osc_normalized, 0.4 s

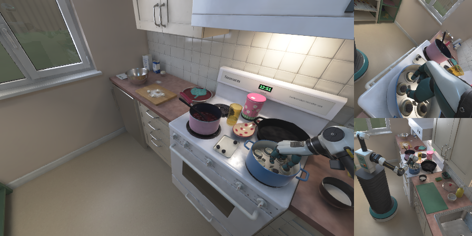R 439 -428 1040, -1 0 -100, 53 85 0, 16, tips 15 25 124, 15 68 125, 6 43 74, -10 40 66, -21 39 59. Base. Head 2 38. Camera 77 -4 1564, 79 3 -62, 3 -100 0

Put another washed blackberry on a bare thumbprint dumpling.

[0.219, 0.262, 0.106, -0.012, 0.063, -0.567, 0.61, 0.001, -0.013, 0.000, 0.001, 0.015, 0.000, 0.000, 0.000, 0.000, 0.000, 0.000, 0.000, 0.000, 0.000, 0.000, 0.000, 0.000, 0.000, 0.000, 0.000]
